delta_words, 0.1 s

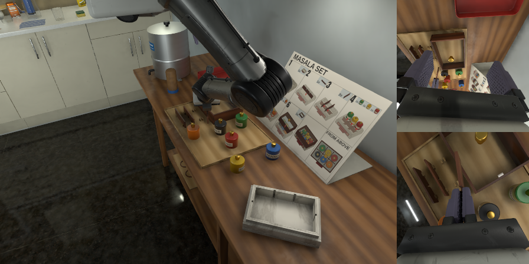R -2 566 914, -1 75 66, 100 0 2, 4. L 16 420 1223, 14 99 -10, 97 -12 19, 94. Base. Camera 689, -4 61 79, 100 6 0

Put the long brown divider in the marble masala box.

R right 17 down 1 near 37 cw 9 close 4 L right 0 tipaway 0 B500500500
